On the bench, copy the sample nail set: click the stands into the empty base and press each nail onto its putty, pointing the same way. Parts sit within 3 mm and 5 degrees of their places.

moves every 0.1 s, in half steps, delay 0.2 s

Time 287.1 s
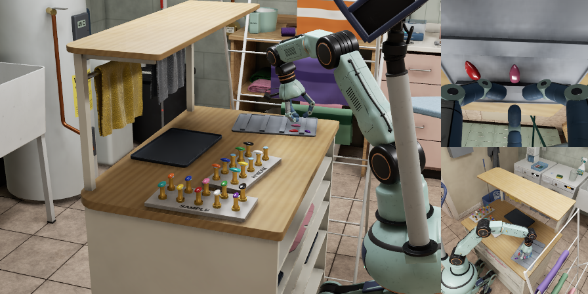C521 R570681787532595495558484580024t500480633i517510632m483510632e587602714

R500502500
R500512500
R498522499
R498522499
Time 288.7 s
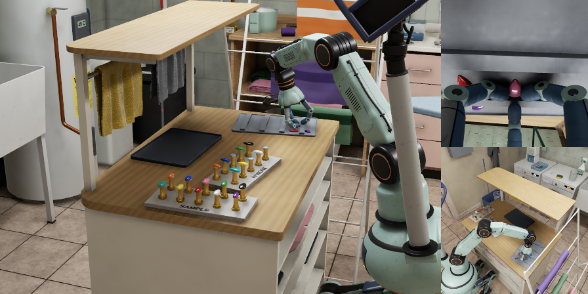C521 R570687787532595496558484580017t500484632i514509633m486508632e586604715

Rm502499499
Rt500502499
hold
R500500500
R500496500
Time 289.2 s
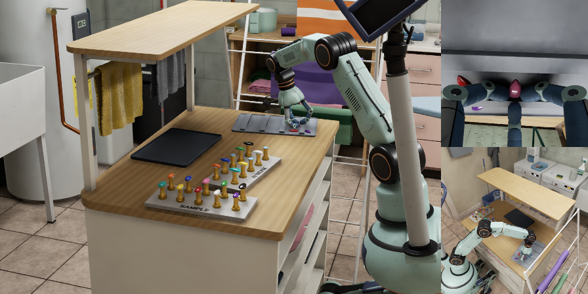C521 R570688787532595496558484580015t500484632i514509632m488507631e586604715

R500490500i498496498
R500484500
R499480497
R488476482
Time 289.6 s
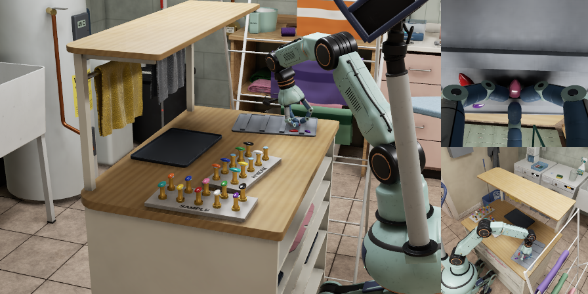C521 R570687787532595496558484580014t500484632i513509632m489507630e586603715

R477470462500502500500t500502499i499497498
R463468438500508500500
R454472421500512500500
R450476413500510500500
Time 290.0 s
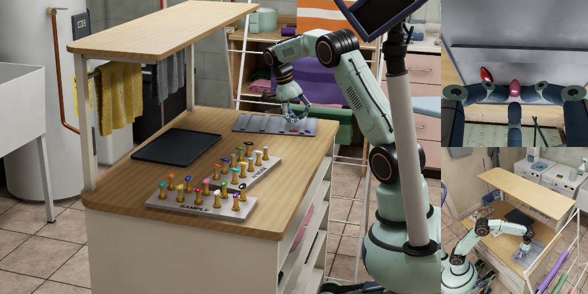C521 R566680781532595495559484579015t500484632i514509632m489507630e586601711

R448478408499510502500
R447482410499510502500
R447482410498510499500
R447484410498510499500
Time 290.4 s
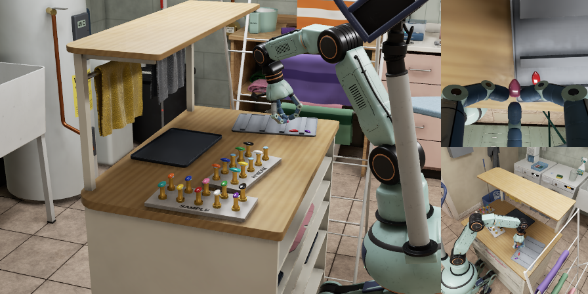C521 R557676764531595494565484574015t500484632i514509632m489507630e586594700

R447486410497510501500
R446486407499508502500i498497499
R446488407500508500500t500503499i497496499m501499500
R447490410498508499500
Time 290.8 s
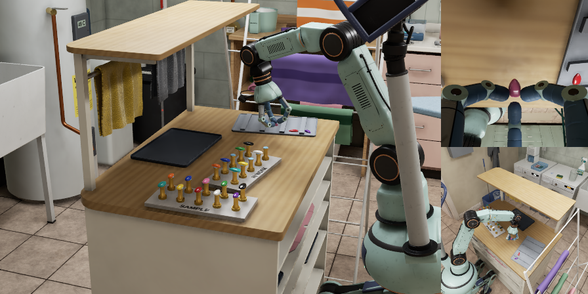C521 R544672742531595491570484569015t500484632i514509632m489507630e586591691

R446492409497508501500i497496498
R446490409499510502500t500503498
R447492410500510500500
R447494410498510499500
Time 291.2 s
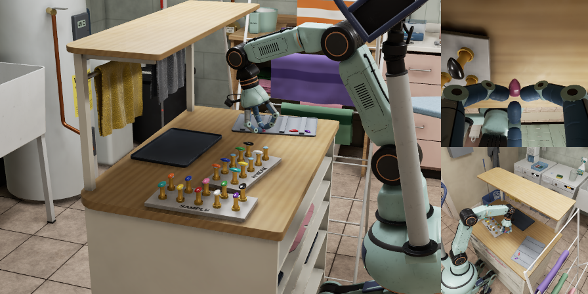C521 R532670721530595489574484565014t500484633i514509633m490506630e585589684

R446496409497510501500
R449496412497510501500
R454498419497510501500
R458502430498510499500
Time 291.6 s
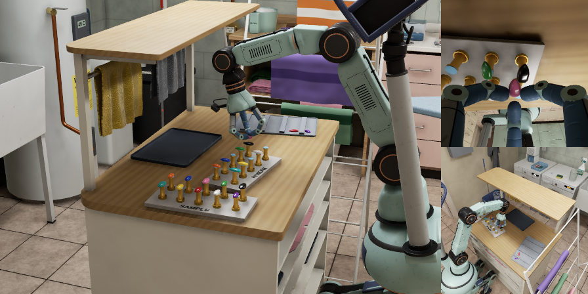C521 R522668703530595487578483560014t500484633i514509633m490506630e582590680

R466504444500508500500
R474506458m499500500
R484506471t500502499i498496498m499501501
R492506483
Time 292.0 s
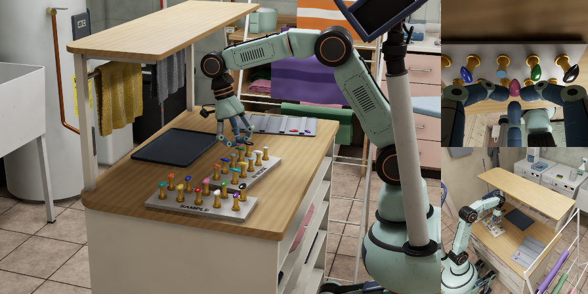C521 R513668686529595485582483554014t500484633i514509633m490506630e578592677

hold
hold
hold
R499510502498500499500
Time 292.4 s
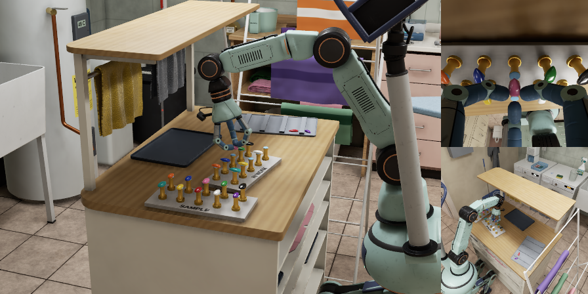C521 R511669683529595485582484554014t500484633i514508633m489507631e576592676

R499520502
R500522500
R500516500
R500512500500502500500
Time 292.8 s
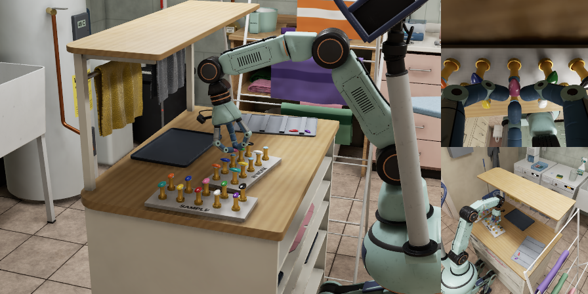C521 R511672683529594484582484554014t500484633i514508633m489507631e575593676

R500510500
R500508500
R500508500
hold
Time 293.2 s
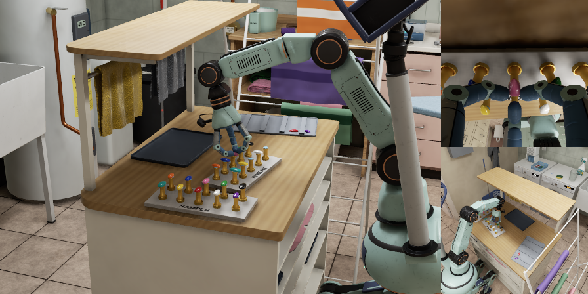C521 R511675683529594484583484554014t500484633i514508633m489507631e575593677

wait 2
Rt500501500i499498499
Rt500500501i499500500
Rt500498500i502501500m498501500
Rt500496500i503502500m497502500
Ri503501500m497502500
hold
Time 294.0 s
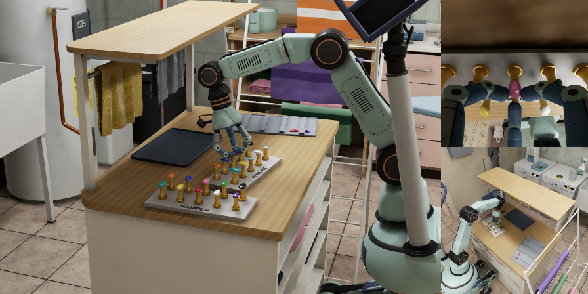C521 R511675683529594484583484554016t500484632i515509633m488507631e575593677

Rm498501500
Rm498501501
R500496500m498501501
R500488500m498501501
R500482500
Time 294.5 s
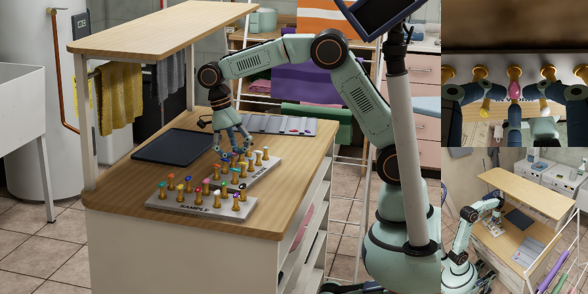C521 R511675683529594484583484554022t500480633i517510633m485509631e575594677

R500478500
R500482500
hold
R500498500
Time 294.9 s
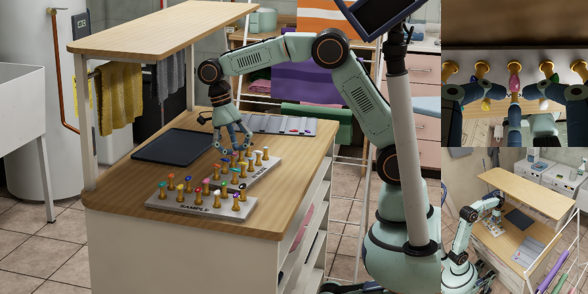C521 R511673683529594484583484554023t500480633i517510633m483510632e575593677

hold
hold
R497502501506498511500t500505500i496497500m504498500
R494502504515498522500
R494500504517500527500t500505500i495497500m504497500
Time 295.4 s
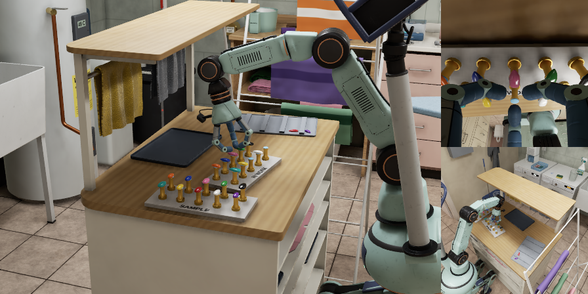C521 R511671683529594484583484554024t500480633i517510633m483510632e575593676

R492502503516500524500t500504500i495497500m504497500
R495508502511500516500t500504500i495497500m504497500
R497512501t500504500m504498500
R500514500t500501499i497498498m503499499
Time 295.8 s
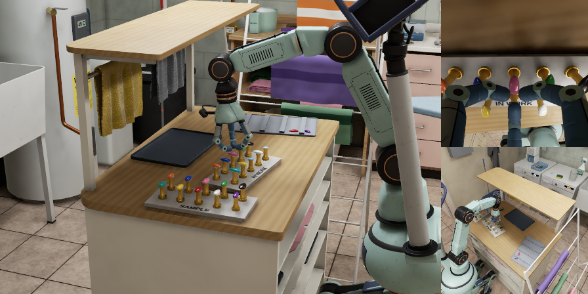C521 R509671684512599495585492553013t500486633i512507633m487507632e584588674

R500512500t500502500i499500499m501499500
R500510500
R502510501
R502508501i501500501
